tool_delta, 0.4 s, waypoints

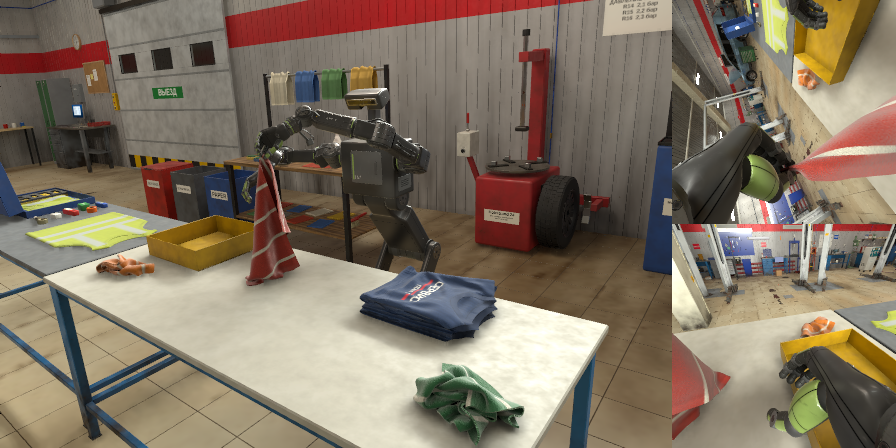R -365 482 2047, 17 79 -59, -96 -1 -29, 45, tips 15 17 124, 21 77 125, 4 77 125, -13 77 122, -27 79 109. L -283 270 1792, -38 52 -77, 86 -12 -50, 0, tips 17 -35 123, 22 -52 126, 4 -45 125, -12 -47 122, -27 -49 110. Base. Camera 729, -2 29 96, 100 6 0

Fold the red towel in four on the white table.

R495499501505492494501t500500500i500500500m500500500r500500500l499501500 L533522515501505496500t502469485i496524488m501508495r500499500l499499500 B500500500
